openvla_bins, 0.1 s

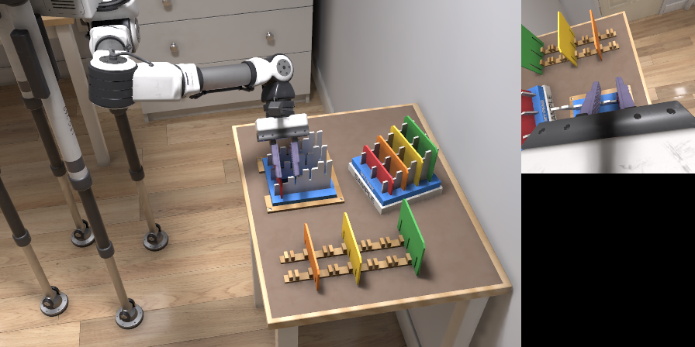R 58 -4 1357, 12 99 0, -99 12 -9, 28. Base. Camera 1881, -3 -70 -72

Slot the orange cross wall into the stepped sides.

133 142 117 128 128 128 65 128 128 128
